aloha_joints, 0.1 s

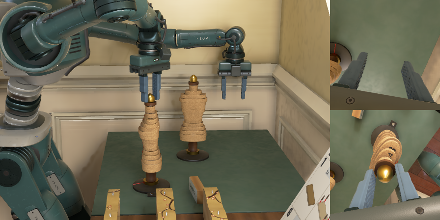R joints 119 42 -115 127 105 -74 127, 345 -143 272, 0 0 -100, -75 -66 0, 32. L joints 74 13 -54 36 -125 95 105, 639 211 181, 0 0 -100, 100 -3 0, 55. Torso joints 435. Base. Camera 330 -1601 644, 4 96 -27, 100 -4 0
[1.291, 0.220, -0.945, 0.622, -2.183, 1.654, 1.832, 0.50, 2.070, 0.730, -2.005, 2.210, 1.825, -1.290, 2.210, 0.29, 0.435, 0.000, 0.000, 0.000]

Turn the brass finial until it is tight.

[1.292, 0.218, -0.945, 0.620, -2.184, 1.654, 1.831, 0.50, 2.025, 0.742, -1.957, 2.210, 1.805, -1.327, 1.705, 0.29, 0.435, 0.000, 0.000, 0.000]
